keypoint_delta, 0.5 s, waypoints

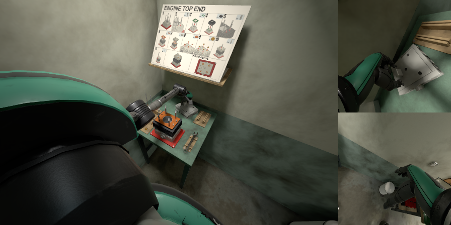R 576 148 -108, 0 100 0, 68 0 73, 96, tips 15 -12 123, 21 106 124, 4 106 125, -13 107 122, -28 104 102. L 120 569 671, -17 95 26, -82 0 -57, 28, tips 15 -17 124, 15 -76 126, 6 -43 74, -10 -40 66, -22 -39 60. Base. Head 43 45. Camera 641, 0 71 70, 100 1 0

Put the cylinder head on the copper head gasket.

R500500500 L500506500506499503496499497t500495500i500504500m500500500r500500500l500500500 B500500500
